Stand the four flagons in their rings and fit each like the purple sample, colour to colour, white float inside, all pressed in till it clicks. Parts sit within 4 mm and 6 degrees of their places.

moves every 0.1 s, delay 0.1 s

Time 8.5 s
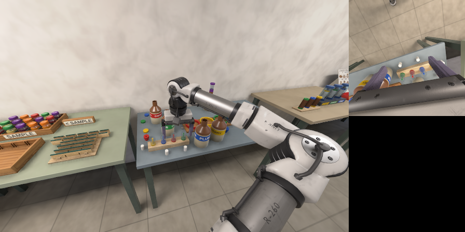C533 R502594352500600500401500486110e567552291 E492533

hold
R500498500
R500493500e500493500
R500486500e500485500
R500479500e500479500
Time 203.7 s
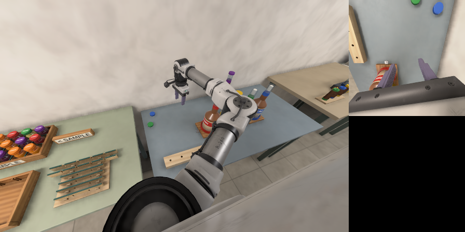C548 R504627396500600500447500585060e549569317 E480548

R458535515
R458535515
R458534515
R458534515
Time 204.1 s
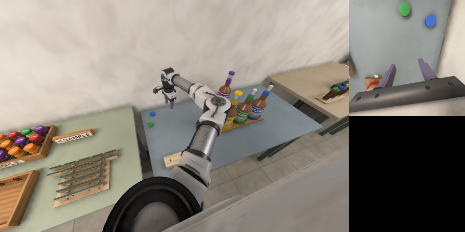C548 R486643402499600500447500585060e535577326 E480548

R457534514
R457534515
R457533515
R459532515
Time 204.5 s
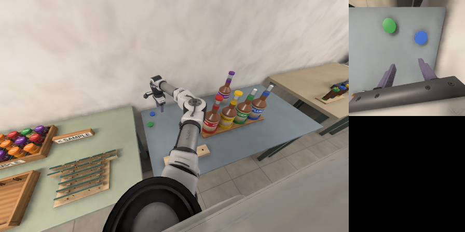C548 R468657409499600500447500585060e517586333 E480548

R466526512
R476519509
R488510505
R496503502
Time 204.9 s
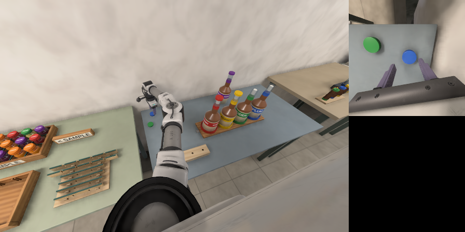C548 R453668414499600500447500585060e496592335 E480548

hold
hold
R499511500500500499500
R498520500
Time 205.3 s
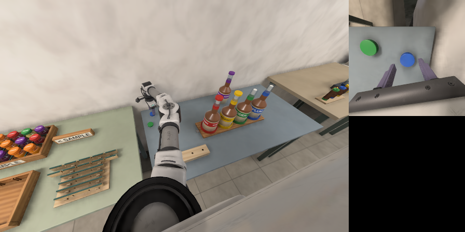C548 R452669414499600500447499585060e494593335 E480548

R498520500
R500511501
R500505500
hold
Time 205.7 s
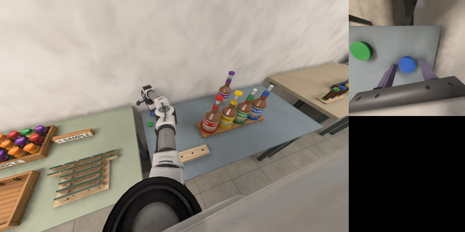C548 R452676414500600500447500585060e489597335 E480548

hold
R500500500500500500472
hold
hold
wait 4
